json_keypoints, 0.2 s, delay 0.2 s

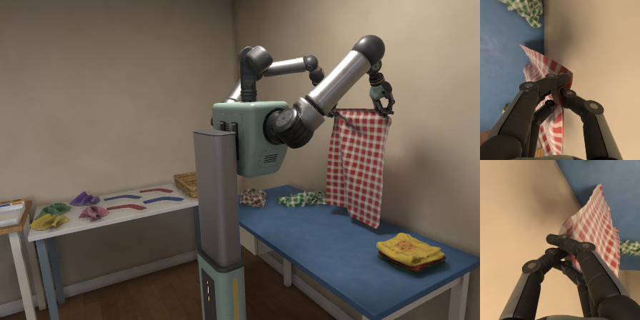R 685 -173 1450, 50 -1 -86, -71 56 -42, 0, tips 0 6 141, 23 -11 141, 0 18 152, -23 -10 141. L 688 148 1434, 50 -1 -87, 86 -5 50, 0, tips 0 -1 141, 23 6 141, 0 -15 149, -23 4 142. Base. Camera -630 -1044 1559, 51 84 -21, 85 -53 -5
{"right": {"points": [624.3, -171.7, 1553.4, 692.0, -178.4, 1454.0, 677.8, -167.2, 1445.5], "thumb": [0.0, 5.8, 141.2], "index": [23.0, -10.9, 141.0], "middle": [0.0, 17.8, 152.0], "ring": [-23.0, -10.2, 140.6]}, "left": {"points": [628.4, 149.1, 1537.7, 697.1, 147.6, 1438.9, 679.9, 148.6, 1428.8], "thumb": [0.0, -0.6, 140.9], "index": [23.0, 5.5, 141.2], "middle": [0.0, -14.9, 148.9], "ring": [-23.0, 4.1, 142.2]}, "base": [0.0, 0.0, 0.000]}

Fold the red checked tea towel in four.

{"right": {"points": [639.5, -173.5, 1559.3, 706.9, -180.4, 1459.7, 692.5, -169.4, 1451.2], "thumb": [0.0, 18.5, 132.1], "index": [23.0, -10.5, 140.9], "middle": [0.0, -12.8, 139.1], "ring": [-23.0, -9.7, 140.6]}, "left": {"points": [642.9, 150.6, 1536.4, 711.6, 149.6, 1437.5, 694.3, 150.5, 1427.5], "thumb": [0.0, -14.1, 132.0], "index": [23.0, 4.9, 141.2], "middle": [0.0, 6.6, 140.4], "ring": [-23.0, 6.2, 141.0]}, "base": [0.0, 0.1, 0.000]}
